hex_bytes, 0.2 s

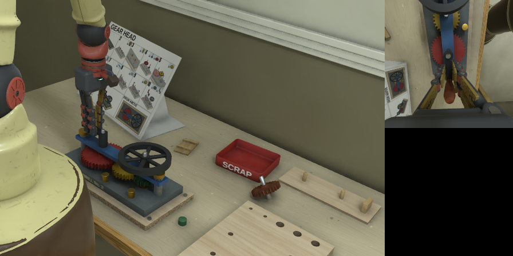R -222 680 1199, 0 100 -1, -64 -1 -76, 17. Base. Camera 823, 4 48 87, 100 -8 0

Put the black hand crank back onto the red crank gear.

7FD804810800800800EED800800800
